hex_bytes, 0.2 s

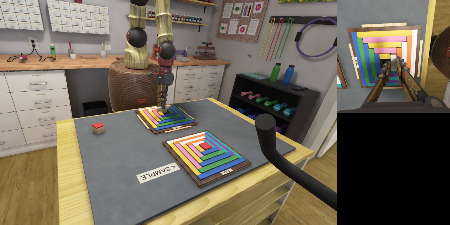R -1 381 874, 0 100 0, -50 0 87, 18. Base. Camera 1322, 4 44 90, 100 -9 0

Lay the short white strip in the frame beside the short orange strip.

8057FD842800800800E75800800800
